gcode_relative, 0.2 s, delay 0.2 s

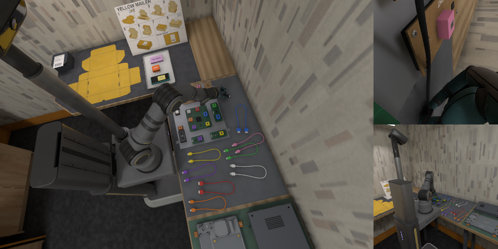R 556 283 11, 65 -26 -71, 34 94 -3, 3, tips 13 26 104, 13 48 105, 5 36 59. Base. Camera 307 -238 903, -2 41 -91, 97 -22 -12

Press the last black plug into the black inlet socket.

G91 G1 X0.1 Y0.9 Z9.9 A0.5 B-0.1 C-0.5 S0.0
M100 (middle) 0.1 0.2 -3.3
